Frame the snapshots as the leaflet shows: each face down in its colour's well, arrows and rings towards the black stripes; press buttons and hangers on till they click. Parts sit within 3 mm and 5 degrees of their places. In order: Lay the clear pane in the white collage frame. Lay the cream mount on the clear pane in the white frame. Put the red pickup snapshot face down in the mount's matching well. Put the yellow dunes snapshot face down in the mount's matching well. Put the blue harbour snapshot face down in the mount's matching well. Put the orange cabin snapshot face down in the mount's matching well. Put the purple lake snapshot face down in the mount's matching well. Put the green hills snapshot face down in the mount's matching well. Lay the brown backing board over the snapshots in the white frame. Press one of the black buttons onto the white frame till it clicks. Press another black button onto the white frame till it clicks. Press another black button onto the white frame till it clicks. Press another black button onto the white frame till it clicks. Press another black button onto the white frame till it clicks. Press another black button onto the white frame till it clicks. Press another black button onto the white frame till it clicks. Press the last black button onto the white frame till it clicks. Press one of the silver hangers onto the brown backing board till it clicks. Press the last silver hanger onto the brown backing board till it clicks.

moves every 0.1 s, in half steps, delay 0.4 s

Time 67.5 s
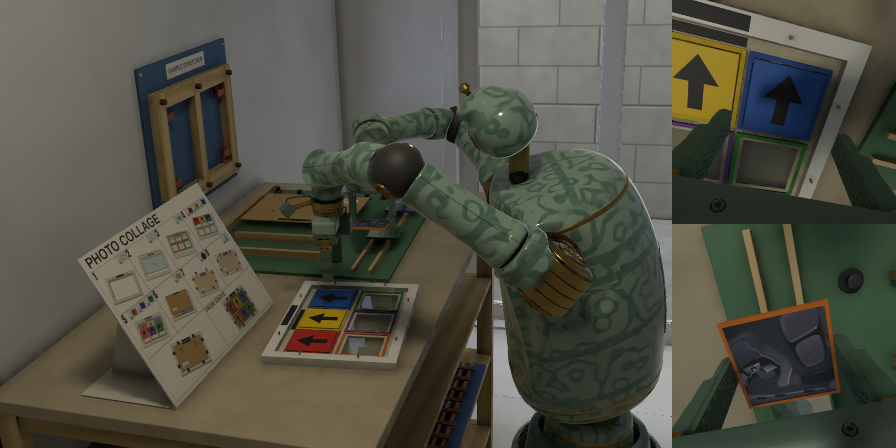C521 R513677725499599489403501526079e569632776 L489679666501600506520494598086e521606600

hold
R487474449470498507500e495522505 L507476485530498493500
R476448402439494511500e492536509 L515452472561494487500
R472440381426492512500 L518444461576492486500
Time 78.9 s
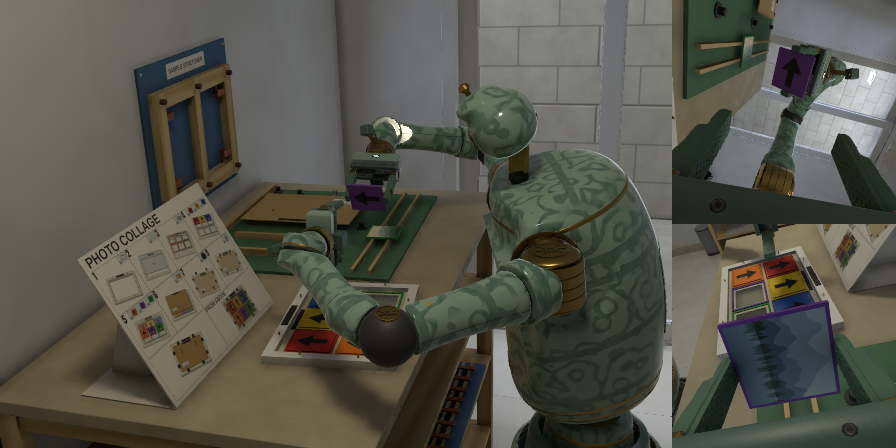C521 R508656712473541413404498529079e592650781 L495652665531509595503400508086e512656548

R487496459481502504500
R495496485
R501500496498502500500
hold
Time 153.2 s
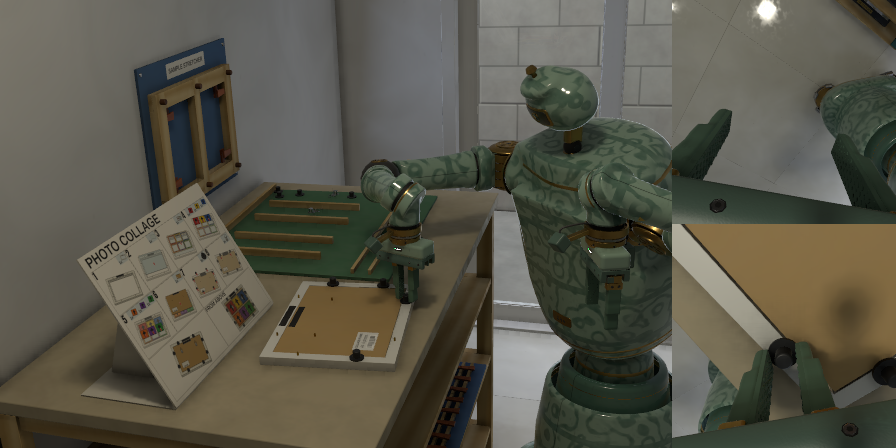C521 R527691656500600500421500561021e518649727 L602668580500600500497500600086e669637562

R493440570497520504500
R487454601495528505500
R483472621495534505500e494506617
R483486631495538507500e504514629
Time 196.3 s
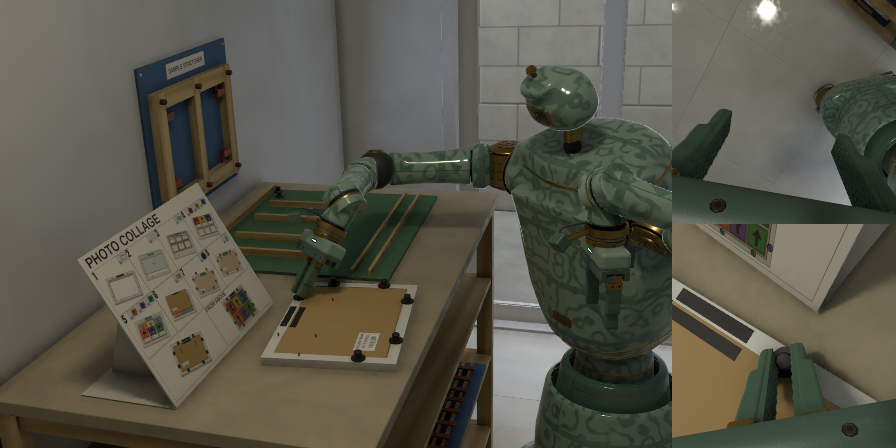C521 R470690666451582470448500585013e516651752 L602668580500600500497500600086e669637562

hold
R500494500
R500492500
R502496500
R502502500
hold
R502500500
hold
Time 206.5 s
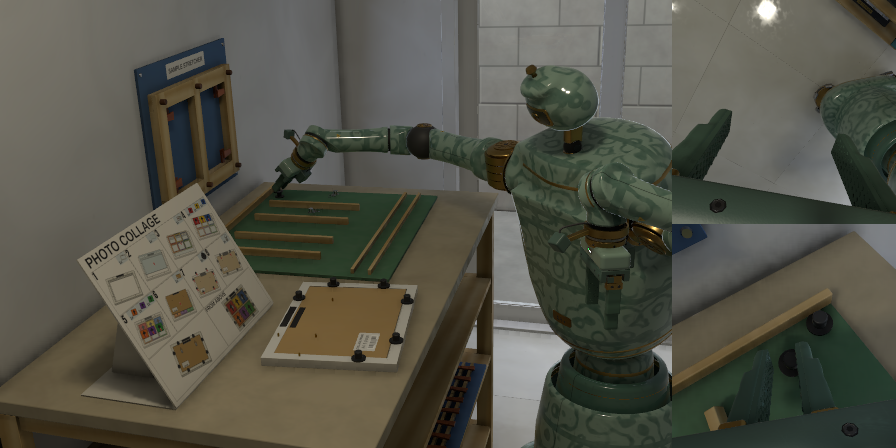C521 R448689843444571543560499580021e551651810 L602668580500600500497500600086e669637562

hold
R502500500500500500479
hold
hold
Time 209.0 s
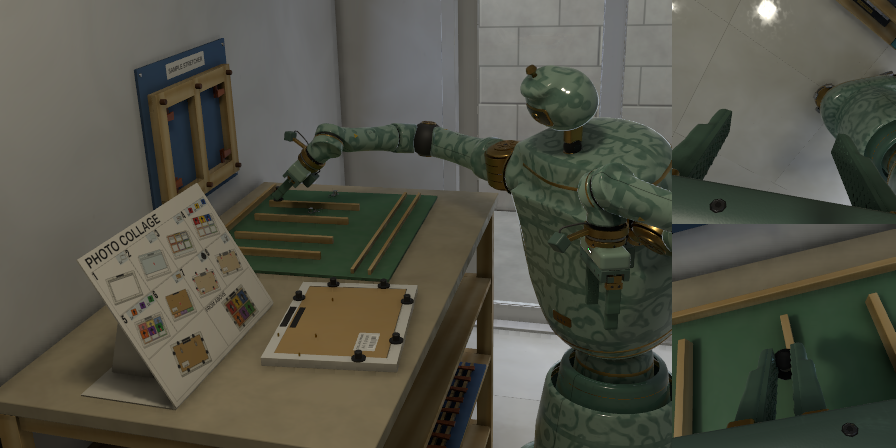C521 R452677788432571521529499596013e553649811 L602668580500600500497500600086e669637562

R510496359498474500500
R512500362498474500500
R512498362500474500500
R512498360500474500500
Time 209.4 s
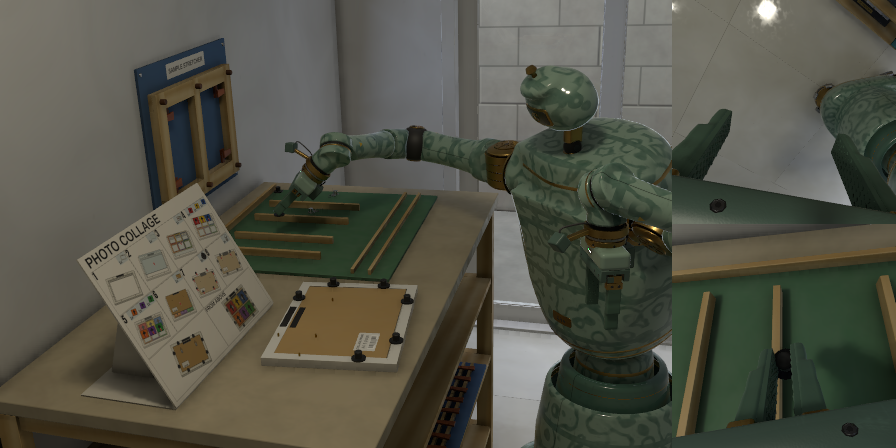C521 R454677758430571508511499599013e545650805 L602668580500600500497500600086e669637562

R514498360498474500500
R514498360498474500500e453496424
R512498362500474500500
R512498362500474502500
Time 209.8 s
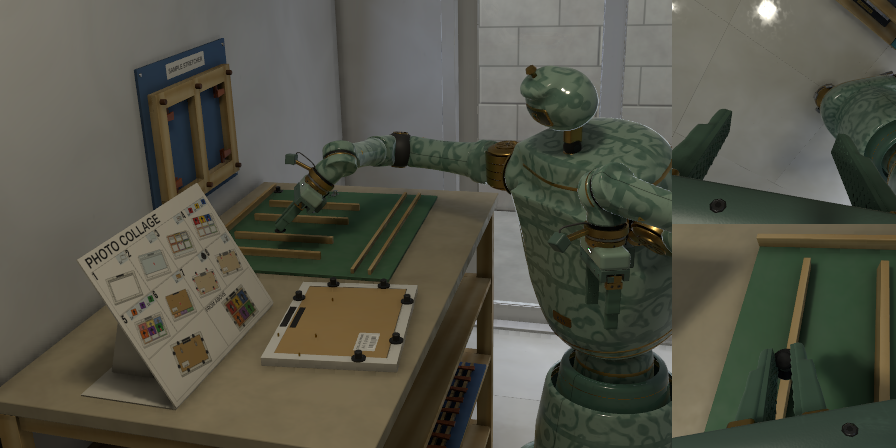C521 R457676728430571495492499600013e533651794 L602668580500600500497500600086e669637562

R514502360498472502500
R514502360498472500500
R516500363498474500500
R516500363500474502500
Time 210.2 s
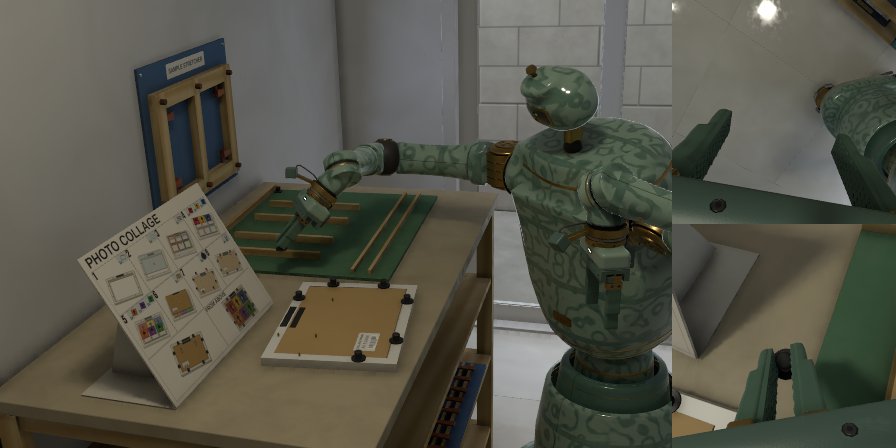C521 R460676698432571482473499596013e523650777 L602668580500600500497500600086e669637562

R514502364500474502500
R514506362498474500500
R513510366498476500500
R514516372498476500500
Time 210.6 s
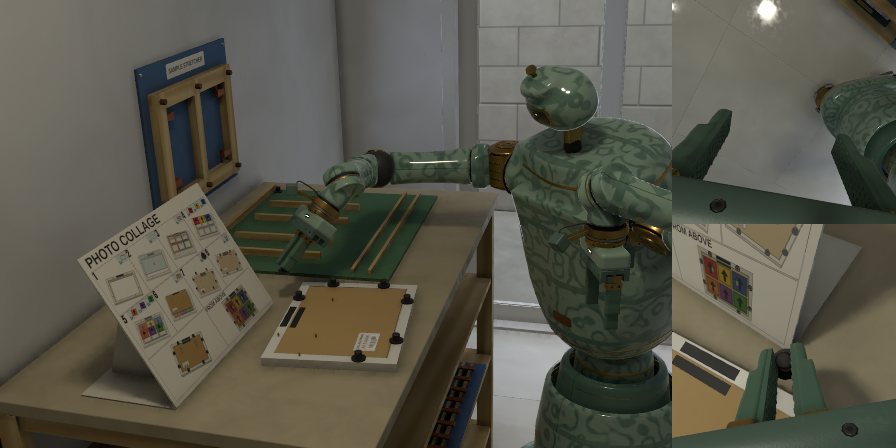C521 R463677668438571469455500589013e517652757 L602668580500600500497500600086e669637562

R511524398498480502500
R507534444
R501534484
R500520502500500500500
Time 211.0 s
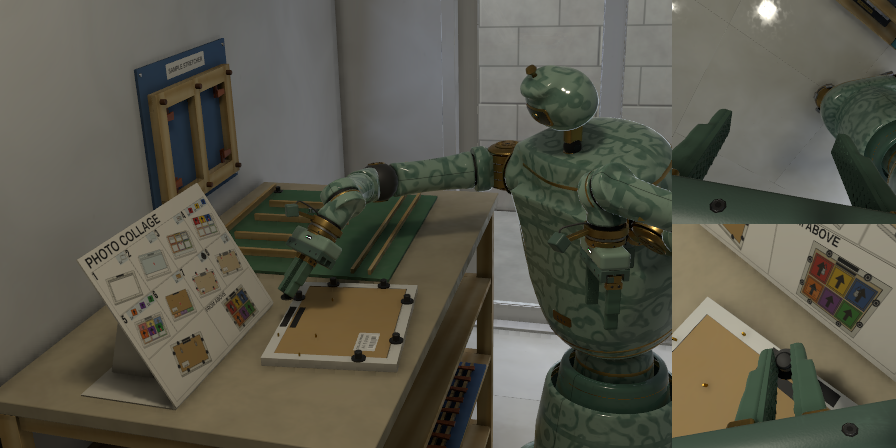C521 R466679639445572458439500579013e517653733 L602668580500600500497500600086e669637562

R499504504
hold
hold
hold
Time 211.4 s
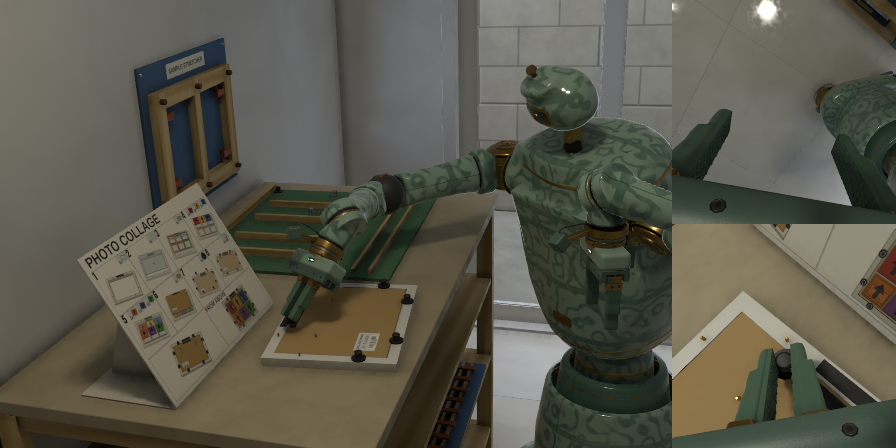C521 R468685628447571453434500575013e520656722 L602668580500600500497500600086e669637562

hold
R499498504
hold
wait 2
R488502488
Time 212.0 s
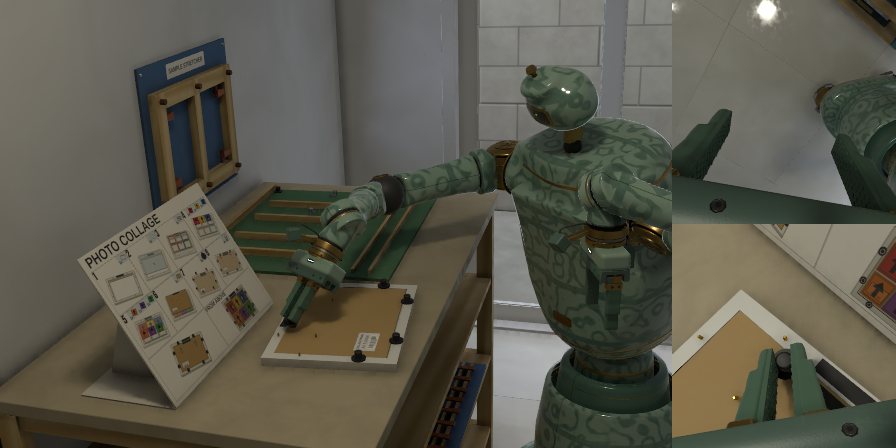C521 R468685628447571454434500575013e520657722 L602668580500600500497500600086e669637562

R474504477
R474508475
R483512483498500502500
R491514492
R496512499
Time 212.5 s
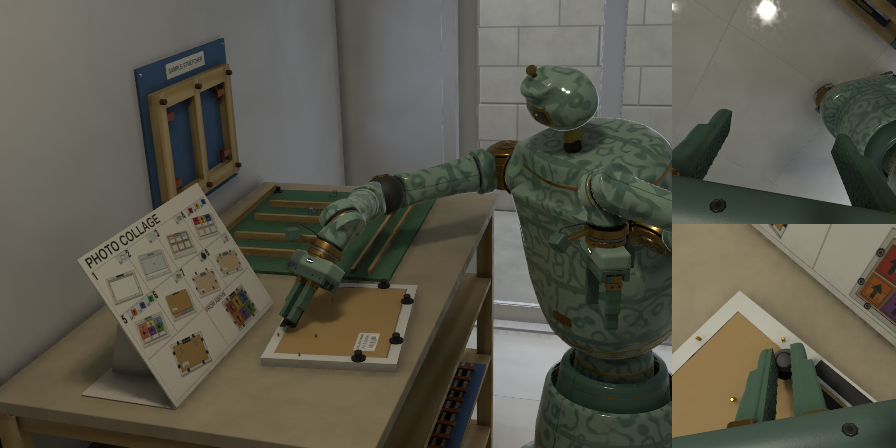C521 R466686628447571454434500575013e520657721 L602668580500600500497500600086e669637562

hold
R502504500
hold
hold
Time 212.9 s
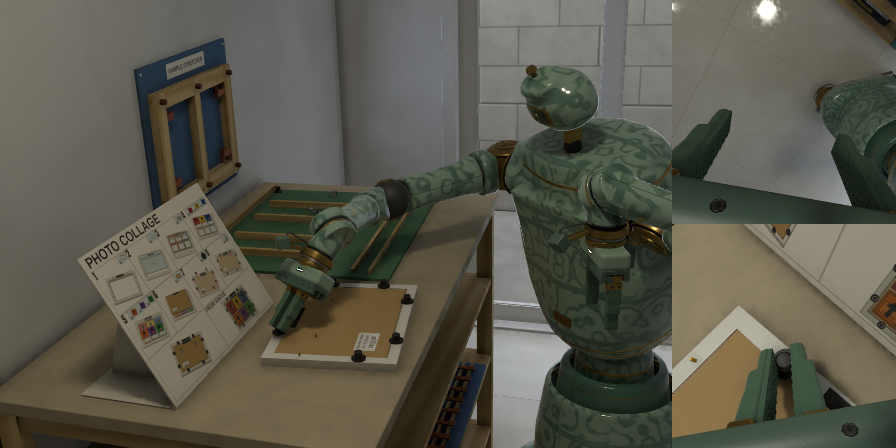C521 R462688623447571453434500575013e522658715 L602668580500600500497500600086e669637562

R502504502
R502510502
R502518502
R502524500
R502530500
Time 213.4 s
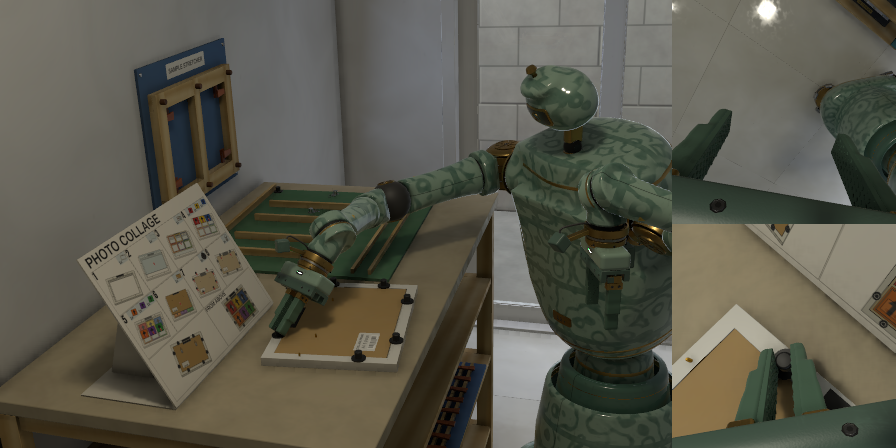C521 R462689623447571453434500575013e522658714 L602668580500600500497500600086e669637562

R502536502
R502536502
hold
hold
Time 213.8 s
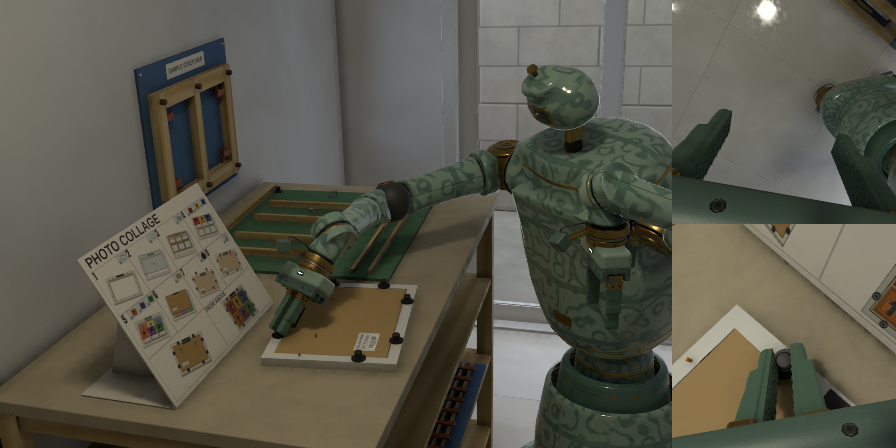C521 R462690623446569452434500575013e522659715 L603668580500600500497500600086e669637562

R502524502
R502512502
R502506502
R502500502
R502498500
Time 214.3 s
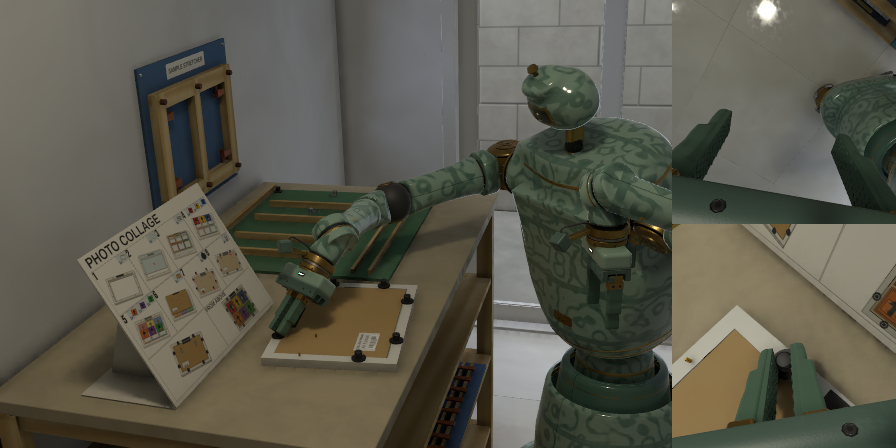C521 R462690623445568451433500575013e522660715 L603668580500600500497500600086e669637562

hold
hold
hold
hold
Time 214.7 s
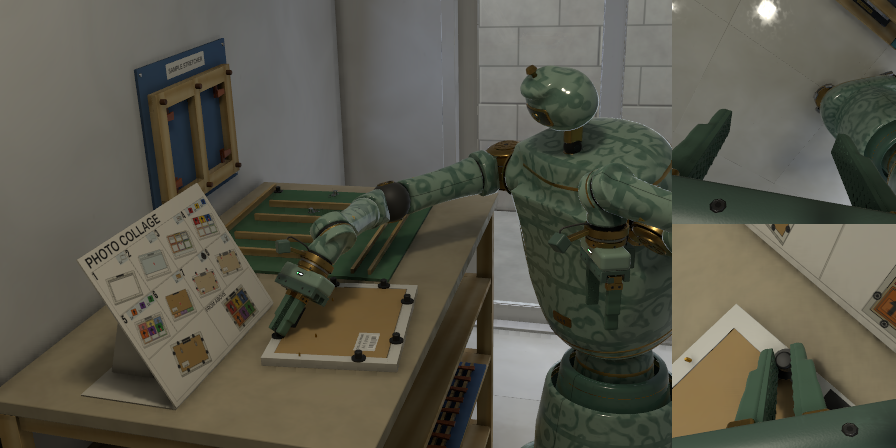C521 R462690623447570452433500575013e522659715 L602668580500600500497500600086e669637562

R504498501
hold
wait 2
R502496500
R502494500
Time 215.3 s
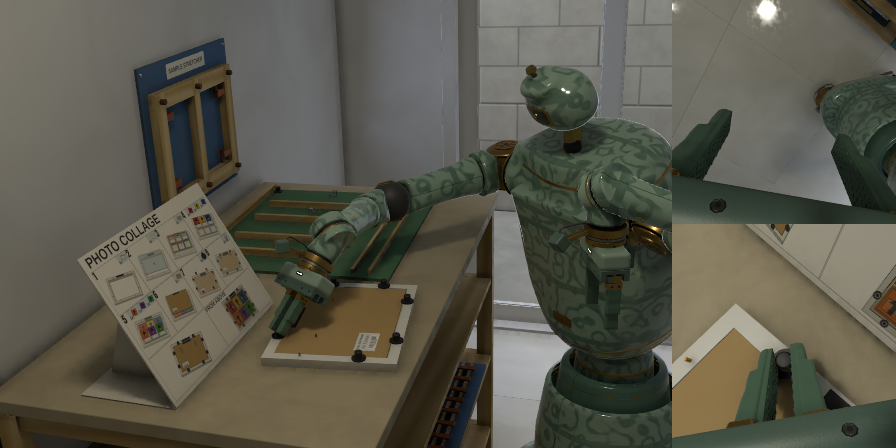C521 R462690623447571453434500575013e522659715 L602668580500600500497500600086e669637562

hold
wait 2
R502498500
hold
hold
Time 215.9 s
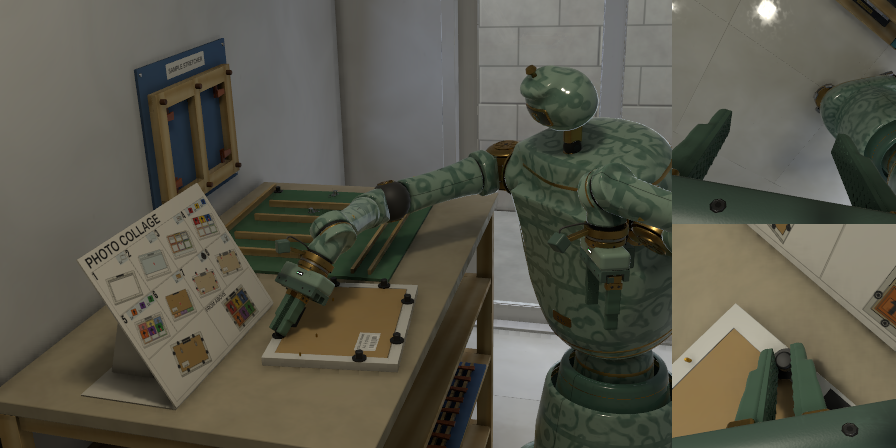C521 R462690623447571453434500575013e522658714 L602668580500600500497500600086e669637562

hold
R502496502500500500510
R502496502500500500508
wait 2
R500500500
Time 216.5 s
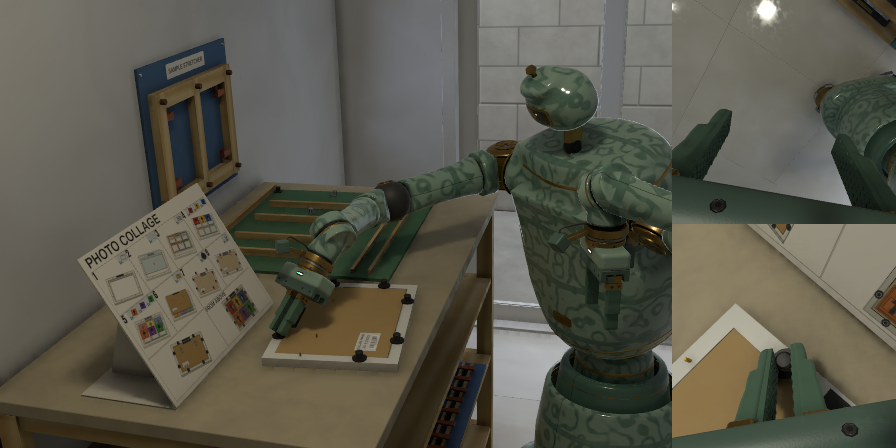C521 R462690623447571453434500575016e522658714 L602668580500600500497500600086e669637562

R502484500
R502462502
R500446533500504502500
R497440571500510502500
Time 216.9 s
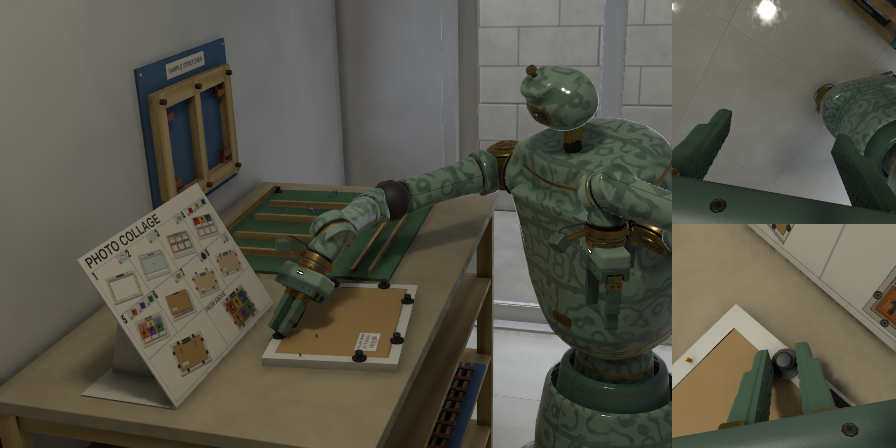C521 R462689623447571453434500575021e522658714 L602668580500600500497500600086e669637562

R494454607498514502500
R494472627498516502500
R494490637500516502500
R494494641500518502500
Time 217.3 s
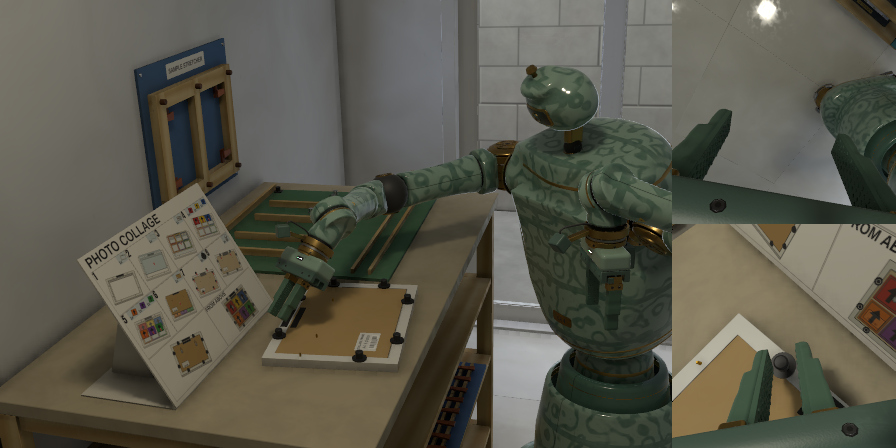C521 R462681628446570454435500576021e521655717 L602668579500600500497500600086e669637562

R494496639500518502500
R494496641500518502500
R495496644500518502500
R495496642500518502500
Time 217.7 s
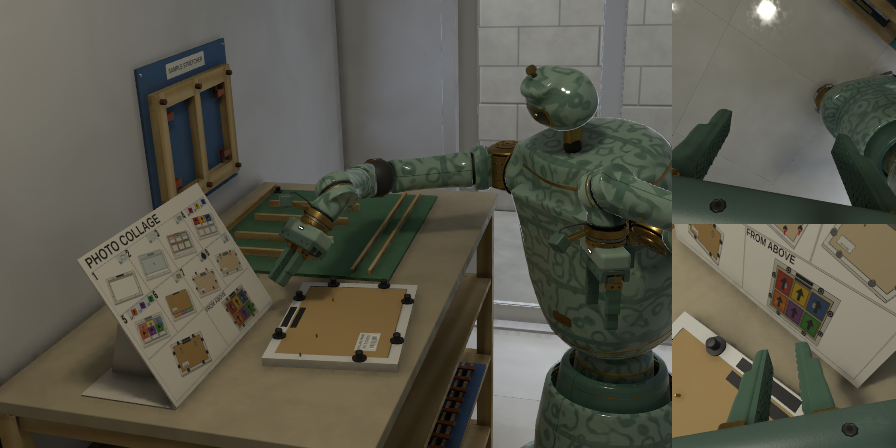C521 R461676654440569460444500583021e516653741 L602668580500600500497500600086e669637562

R494496641500518502500
R494498641500518502500
R495498642500518502500
R495498644500520502500
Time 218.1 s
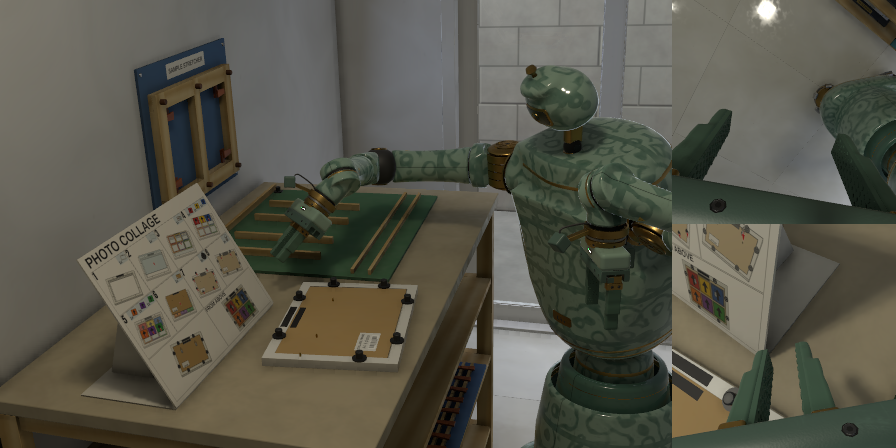C521 R459675684433567467456500590021e519653766 L602668580500600500497500600086e669637562

R495498642500518502500
R495498642500518502500
R496498640500518502500
R496498640500518502500
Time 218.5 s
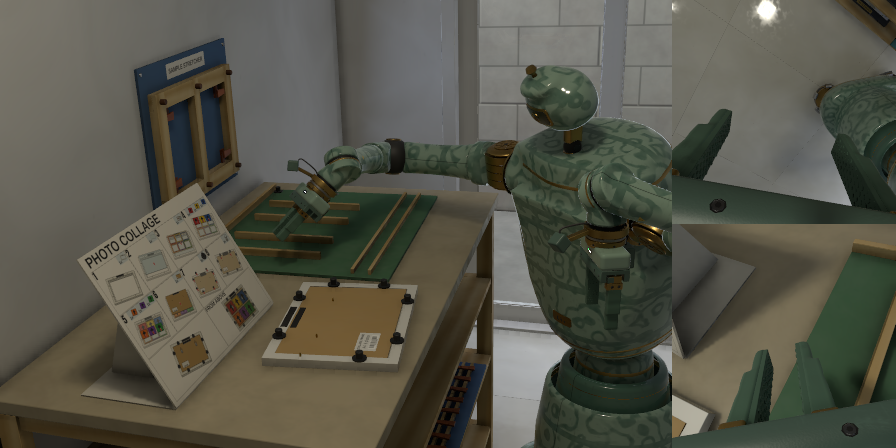C521 R458674714428565476468500595021e529653788 L602668580500600500497500600086e669637562

R496498640501518504500
R496498640501518504500
R498498640500518502500
R498498640500518502500e555492531
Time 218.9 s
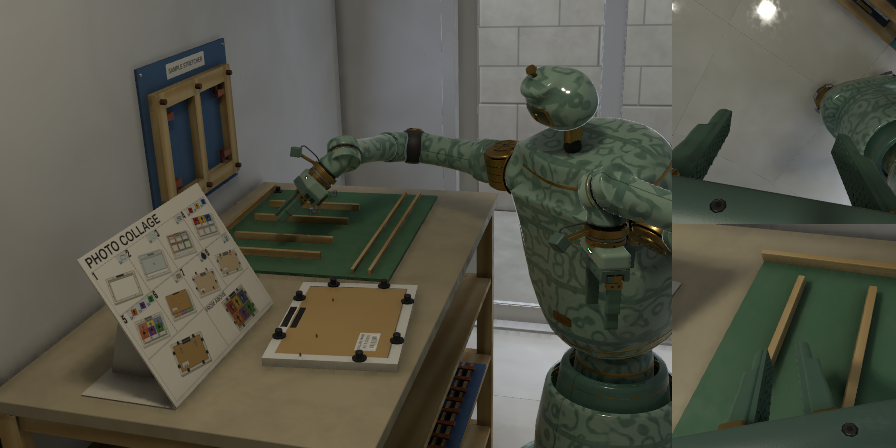C521 R456674744425564485481500598021e543652804 L602668580500600500497500600086e669637562

R498500640502518502500
R496500640501518504500
R498502640501518504500
R498502640502518502500
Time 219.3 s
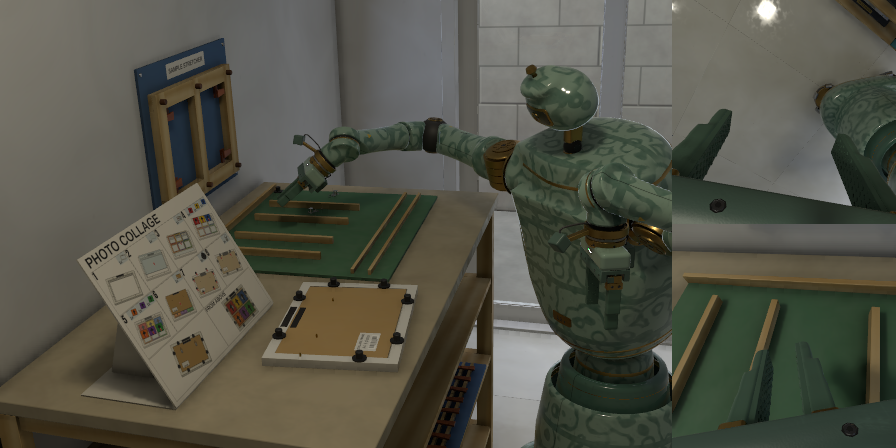C521 R455674774422562495494500600021e558648814 L602668580500600500497500600086e669637562

R498502638500518502500
R498502640501518504500
R498504640501520504500
R498506638502518502500e489510496
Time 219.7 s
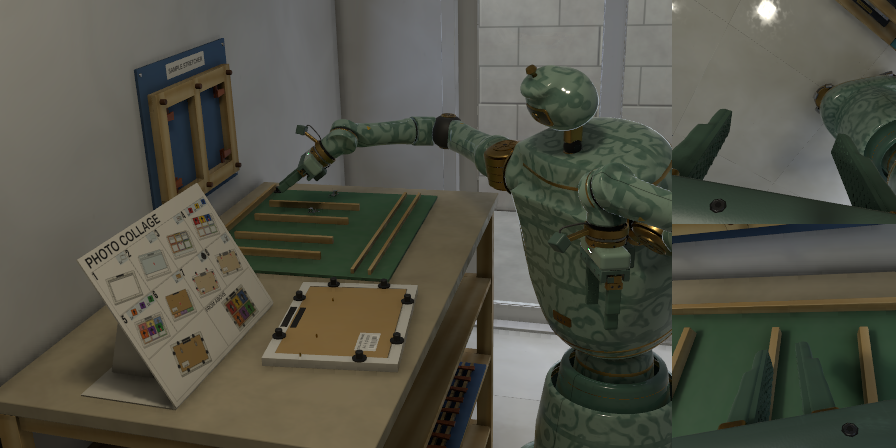C521 R454675804421560505507500600021e567647818 L602668580500600500497500600086e669637562

R498516628502516502500
R498528618502516502500
R498536575502512502500
R500540531
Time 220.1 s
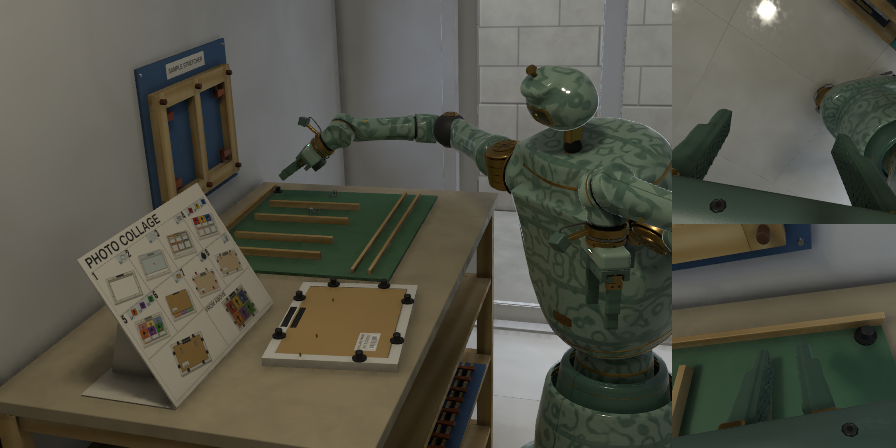C521 R453676834421559516520500598021e569646819 L602668580500600500497500600086e669637562

R499530504
R500512500
hold
hold
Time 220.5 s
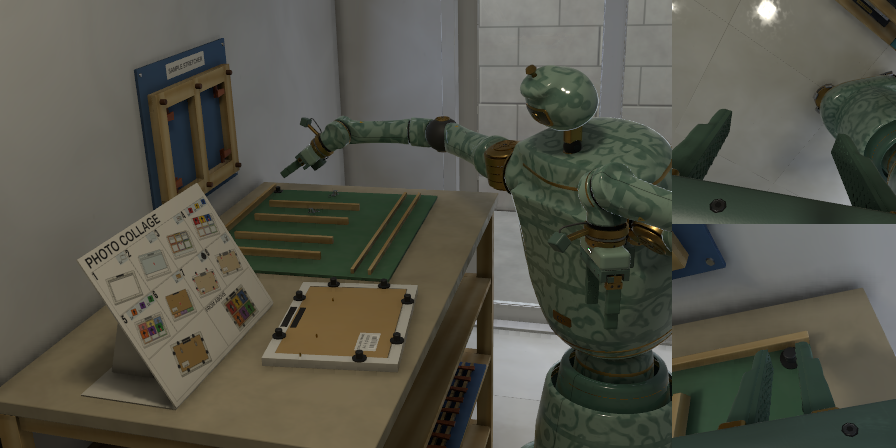C521 R452682854422557523529500596021e564648817 L602668580500600500497500600086e669637562

hold
hold
R498500498
hold
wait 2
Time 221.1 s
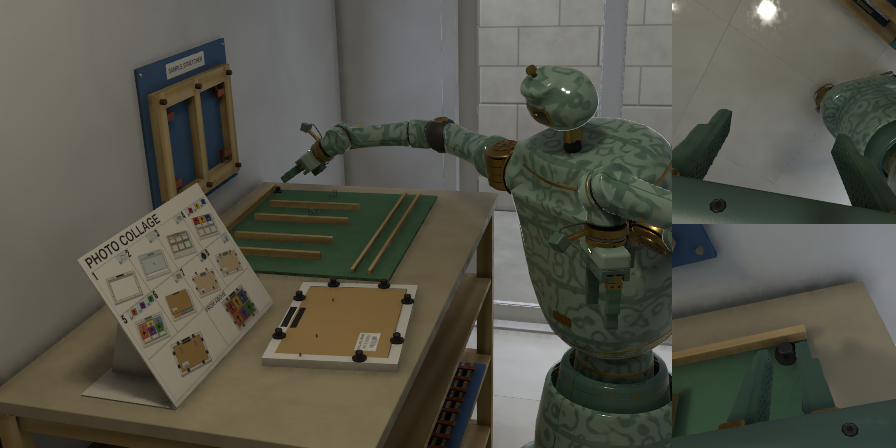C521 R452685854422557524529500596021e564649817 L602668580500600500497500600086e669637562

R487510506
R472520509
R472526507
R483524505
R495520505
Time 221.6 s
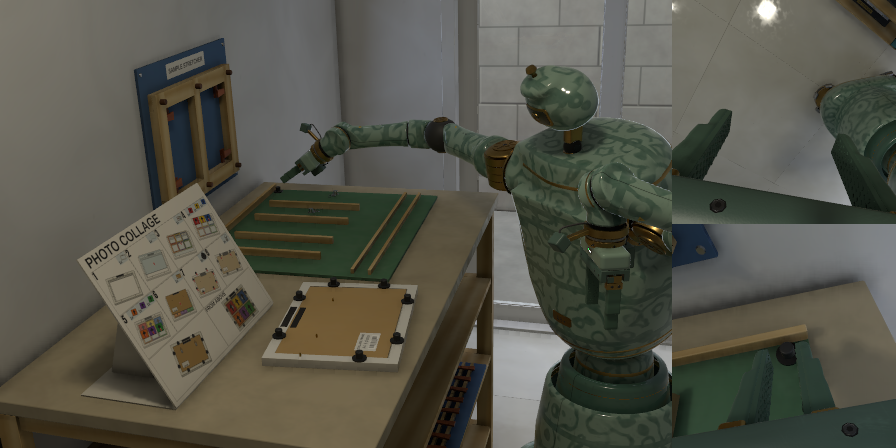C521 R452685854422557524529500596021e564649817 L602668580500600500497500600086e669637562

R500516502
R502510500
hold
hold
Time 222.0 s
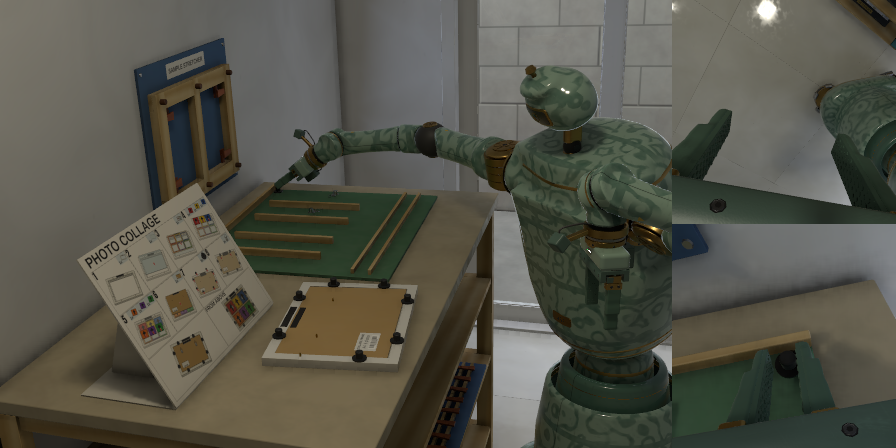C521 R447690855422557524529500596021e556651813 L602668580500600500497500600086e669637562

hold
R500500500500500500479
hold
hold
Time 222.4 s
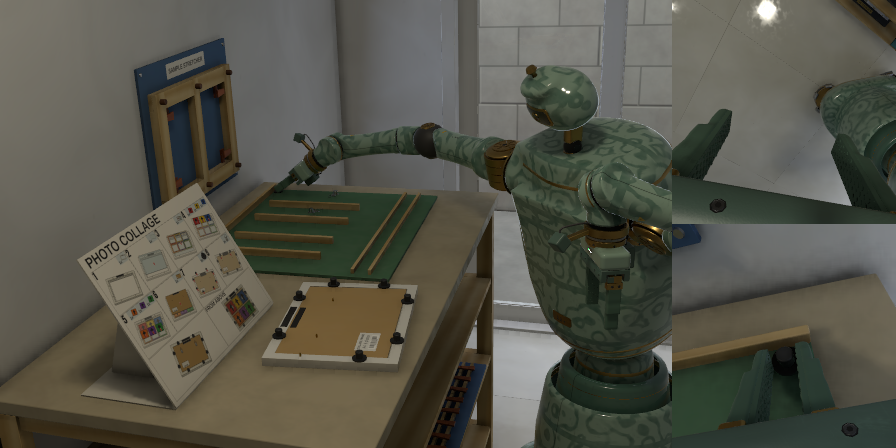C521 R447692855422557524529500596021e556651813 L602668580500600500497500600086e669637562

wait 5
R500490500
R500472500
R501452482500498500500
R506438446500492500500
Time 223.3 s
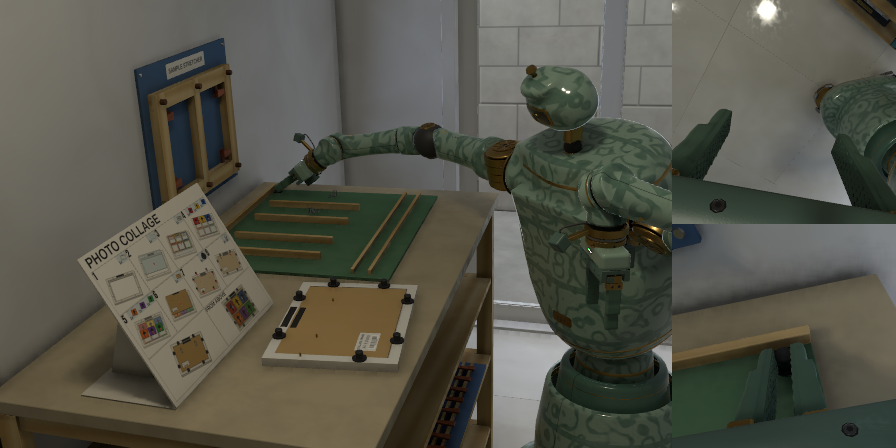C521 R447692855421557524529500596013e555651813 L602668580500600500497500600086e669637562

R509442410500488500500
R514462383500484500500e547492521
R514480364500482500500e540498516
R515490358498480500500
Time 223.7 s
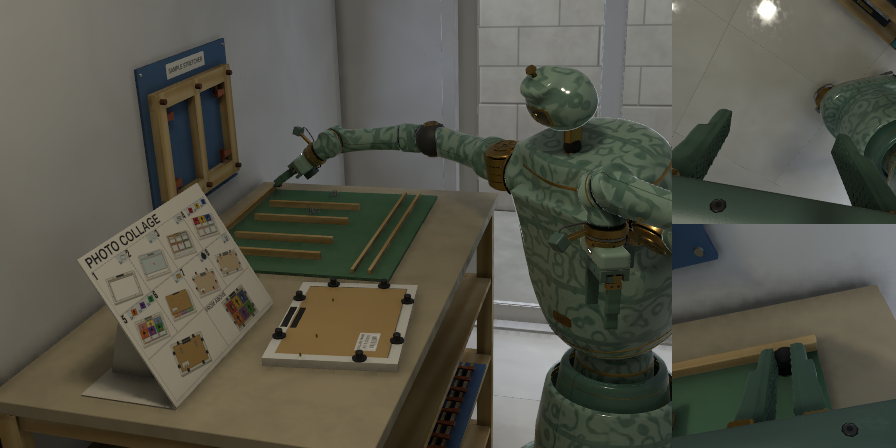C521 R447686852421558523528500596013e557650814 L602668580500600500497500600086e669637562

R515494356498480500500
R517496359498480500500
R517496357498480500500
R517498357498480500500
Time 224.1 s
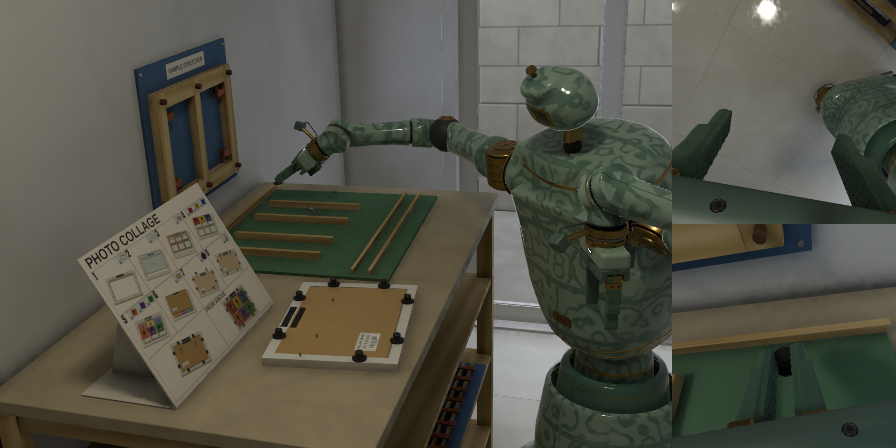C521 R450678827419557514517499599013e566648818 L602668580500600500497500600086e669637562

R515498356498478500500
R515498356498478498500
R517498359500480498500
R517498359500480500500
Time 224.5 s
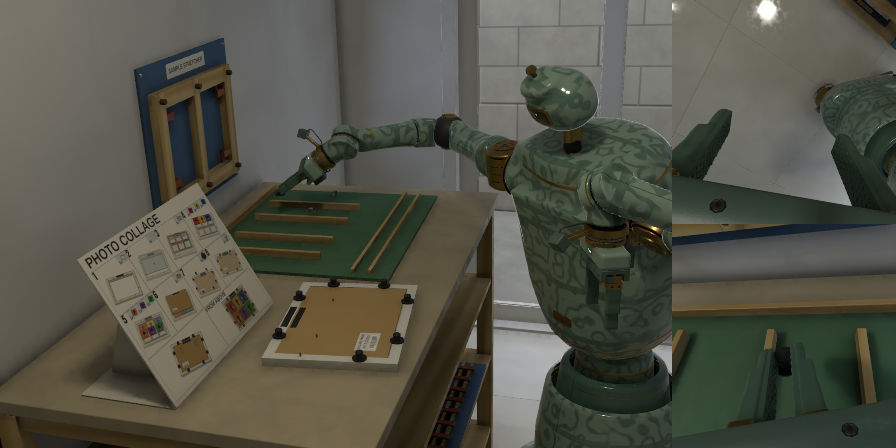C521 R454677797418557503503500600013e568647819 L602668580500600500497500600086e669637562

R517498359500480500500
R519496359498482500500
R518498361498482500500
R516498361500480500500e432510452
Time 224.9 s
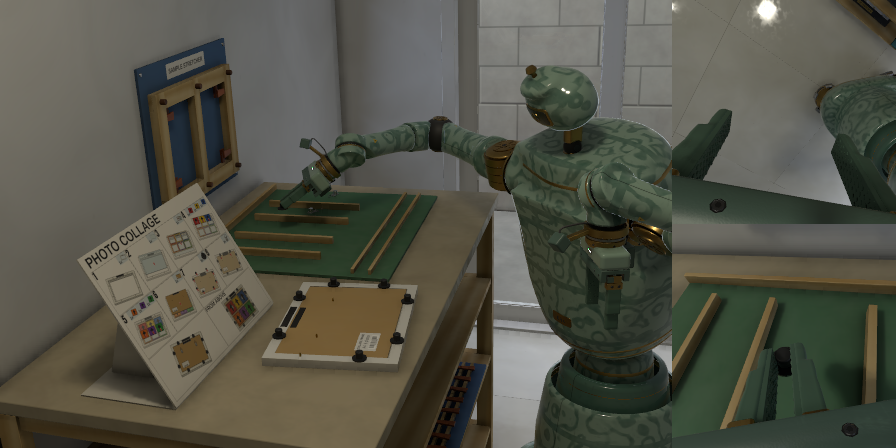C521 R457676767419558491489500599013e562648816 L602668580500600500497500600086e669637562

R518498361500480500500e430506442
R518494361500482500500e429504434
R518498361500482500500e431508426
R518498361498480500500e436506421
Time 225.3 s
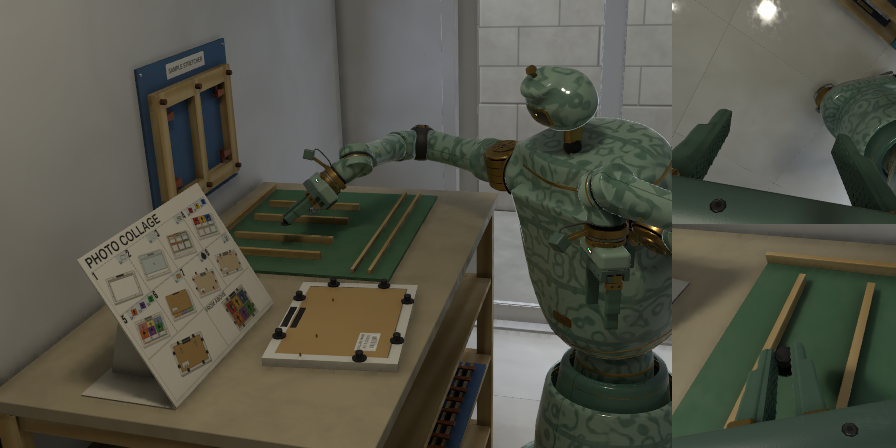C521 R461676737421558480475500597013e549651809 L602668580500600500497500600086e669637562

R518500361498480500500
R520498363500482500500
R520498363500482502500
R520498361498480502500
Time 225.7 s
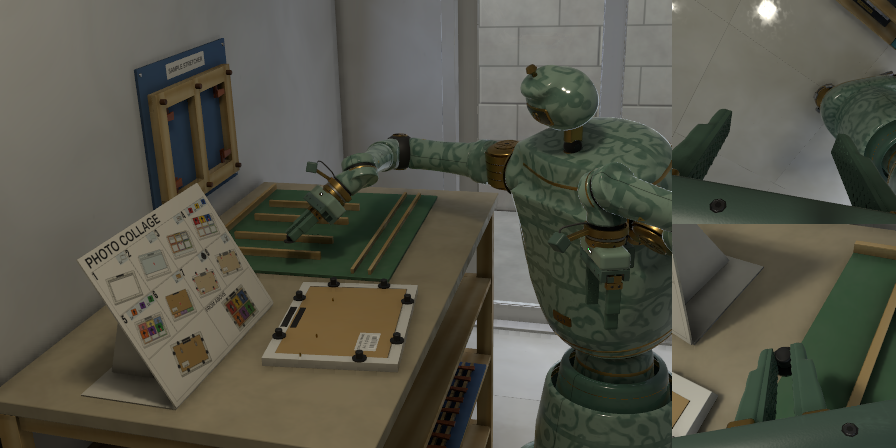C521 R465675707424558469462500593013e533652794 L602668580500600500497500600086e669637562

R520500363498480500500e469500396
R520500363500482500500e476496392
R520500363500482500500e484500389
R520500363500480500500e493504389
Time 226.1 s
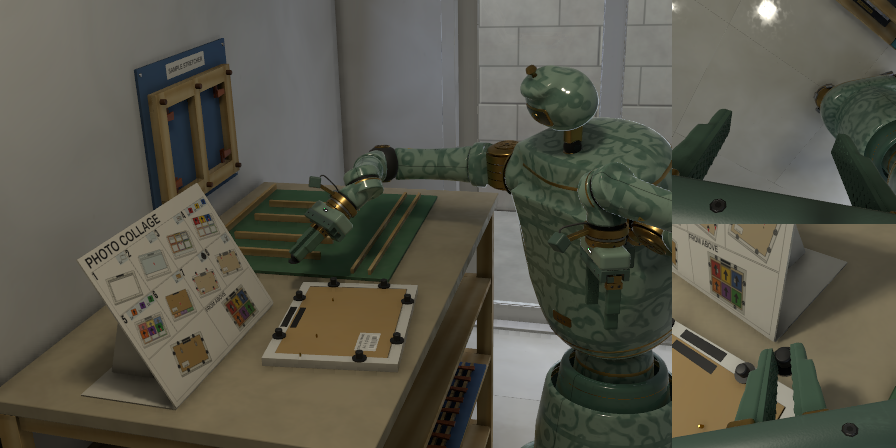C521 R469675678429558459450500586013e521654774 L602668580500600500497500600086e669637562

R519502365498480502500e501506386
R520504363498482502500e511504386
R519510367498482502500e519494390
R518514373498482502500e528496393
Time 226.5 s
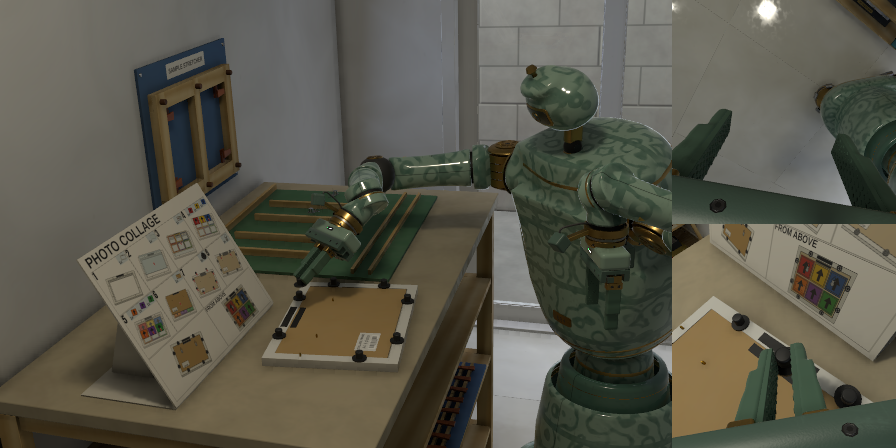C521 R474676648436558450438500579013e516654750 L602668580500600500497500600086e669637562

R514524407500486500500
R506536456
R500534490
hold
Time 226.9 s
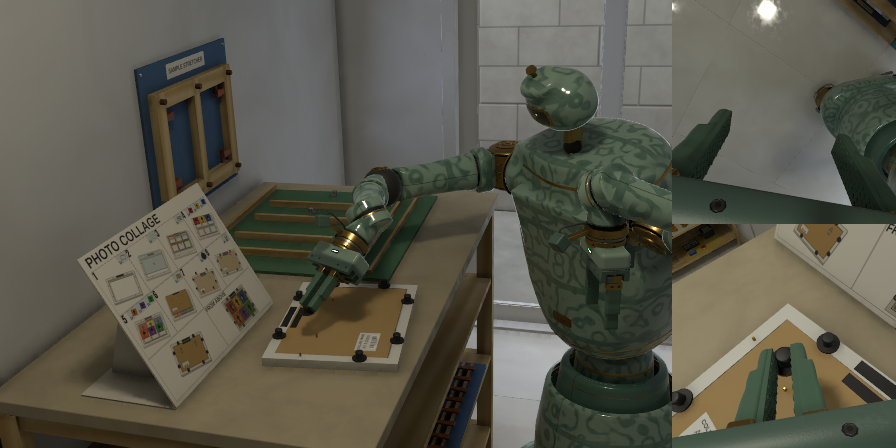C521 R478678618443558441428500570013e518653725 L602668580500600500497500600086e669637562

hold
hold
hold
R500500502
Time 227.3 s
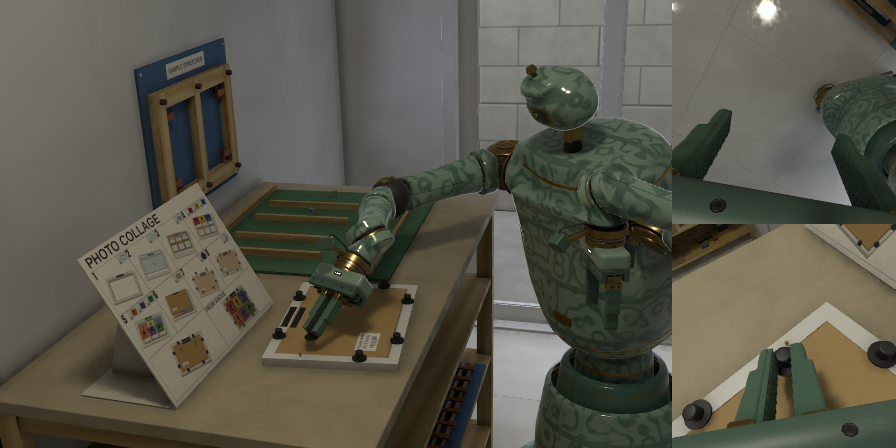C521 R479684609446558439425500566013e523656714 L602668580500600500497500600086e669637562

R499500504
hold
R501498504
hold
hold
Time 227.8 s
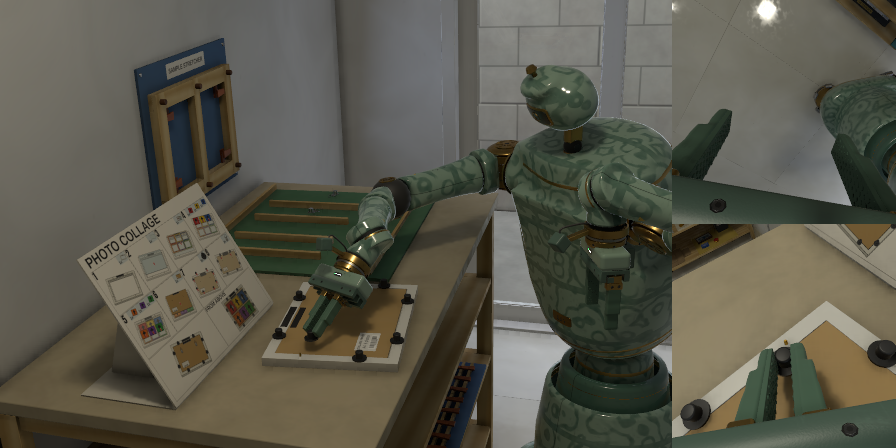C521 R479684609446558439425500566013e523656714 L602668580500600500497500600086e669637563

R488502488
R477504473
R477510469
R482512476498500502500
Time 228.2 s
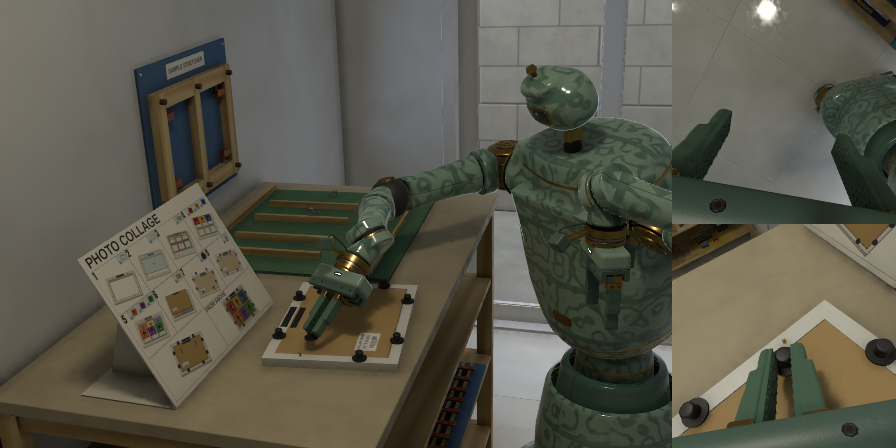C521 R479684610446558439425500566013e522657715 L602668580500600500497500600086e669637563

R488512488
R497512495
R500512500
R502512502
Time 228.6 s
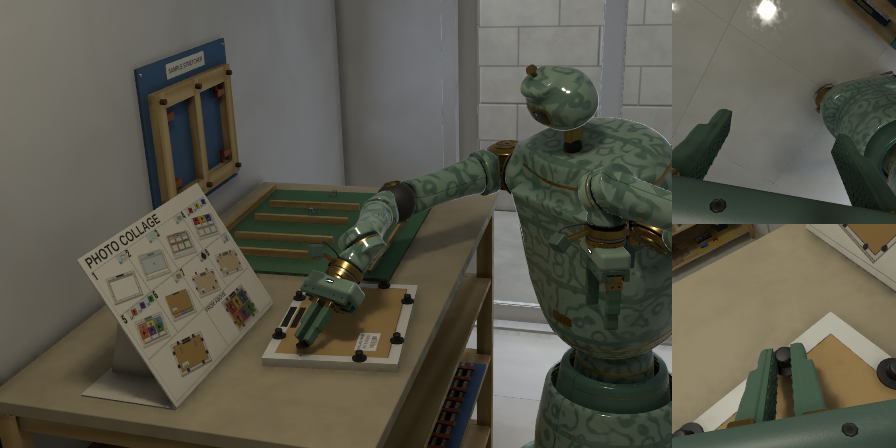C521 R475686605446558439425500566013e525657709 L602668579500600500497500600086e669637563

hold
hold
R500500500
hold
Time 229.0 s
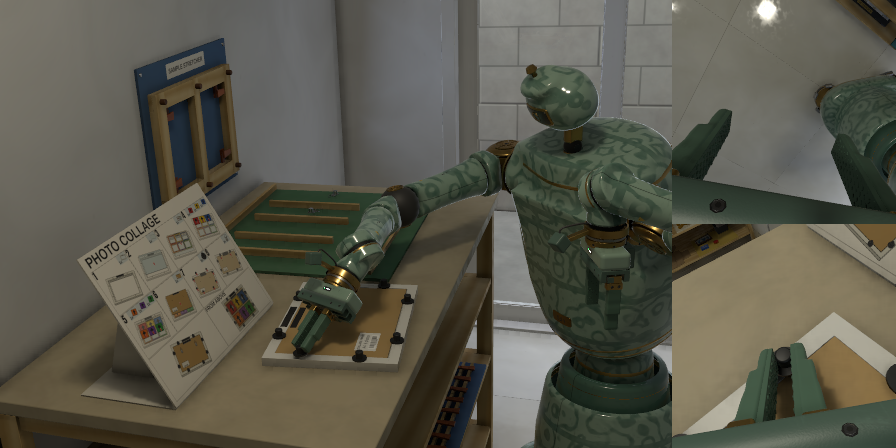C521 R474689603446557439425500566013e527659706 L602668580500600500497500600086e669637563

hold
R502506500
R502512502
R502518502
